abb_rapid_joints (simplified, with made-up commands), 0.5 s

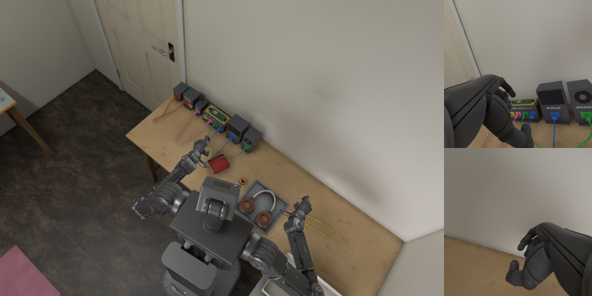R joints -11 57 -18 127 -12 -47 94, 475 -279 177, 52 23 -82, 82 -38 42, 10, tips 14 23 91, 15 56 91, 5 36 62, -8 34 56, -18 33 50. L joints -16 29 0 130 -4 -43 61, 484 267 206, 62 -24 -75, -76 -42 -50, 35, tips 13 -7 93, 13 -72 94, 5 -37 63, -8 -34 55, -18 -33 50. Torso joints 820. Base. Camera -229 -114 1700, 44 19 -88, 50 -86 7
T_ROB_R: MoveAbsJ [-11.1,57.5,-18.2,127.4,-12.2,-47.3,94.0], v10, fine, tool0;
T_ROB_R: g_MoveTo 10.5;
T_ROB_R: Set_thumb [14.3,23.2,90.6];
T_ROB_R: Set_index [14.7,56.1,91.3];
T_ROB_R: Set_middle [5.0,36.4,62.3];
T_ROB_R: Set_ring [-8.3,34.0,55.8];
T_ROB_R: Set_little [-18.1,32.6,50.1];
T_ROB_L: MoveAbsJ [-15.9,29.2,-0.2,129.6,-3.8,-42.7,60.6], v10, fine, tool0;
T_ROB_L: g_MoveTo 34.5;
T_ROB_L: Set_thumb [12.6,-7.1,93.3];
T_ROB_L: Set_index [12.7,-71.9,94.0];
T_ROB_L: Set_middle [5.3,-36.6,62.7];
T_ROB_L: Set_ring [-8.3,-33.6,55.3];
T_ROB_L: Set_little [-17.9,-32.8,49.8];
Set_torso [820.3];
Set_base [0.0,0.0,0.0];

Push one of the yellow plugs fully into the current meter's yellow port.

T_ROB_R: MoveAbsJ [-7.0,61.8,-20.7,113.5,31.7,-39.8,56.3], v200, fine, tool0;
T_ROB_L: MoveAbsJ [-15.9,29.2,-0.2,129.5,-3.9,-42.6,60.6], v10, fine, tool0;
T_ROB_L: g_MoveTo 34.2;
T_ROB_L: Set_thumb [12.7,-7.2,92.9];
T_ROB_L: Set_middle [5.5,-36.6,63.0];
T_ROB_L: Set_ring [-8.3,-34.1,54.9];
T_ROB_L: Set_little [-17.7,-32.8,49.9];
Set_base [0.1,0.0,0.0];
